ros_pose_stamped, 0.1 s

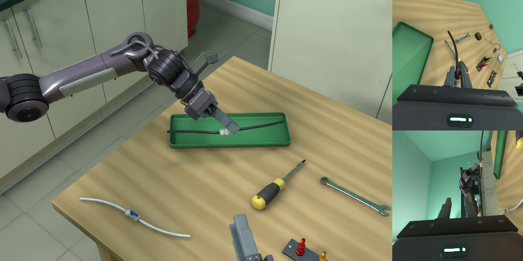R 664 -128 205, 1 97 24, -8 24 -97, 30. L 751 177 136, 64 -49 -60, -16 -84 52, 13. Camera 496 -546 885, 16 69 -71, 97 -24 -2
right_pose: {position: {x: 0.6640, y: -0.1282, z: 0.2054}, orientation: {x: -0.617, y: 0.030, z: 0.027, w: 0.786}}
right_gripper: {position: 0.0303}
left_pose: {position: {x: 0.7513, y: 0.1768, z: 0.1355}, orientation: {x: 0.893, y: 0.022, z: 0.348, w: 0.283}}
left_gripper: {position: 0.0133}

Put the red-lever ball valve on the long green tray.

right_pose: {position: {x: 0.6641, y: -0.1282, z: 0.2055}, orientation: {x: -0.618, y: 0.030, z: 0.026, w: 0.785}}
left_pose: {position: {x: 0.7609, y: 0.2053, z: 0.1183}, orientation: {x: 0.910, y: -0.030, z: 0.348, w: 0.225}}
left_gripper: {position: 0.0000}
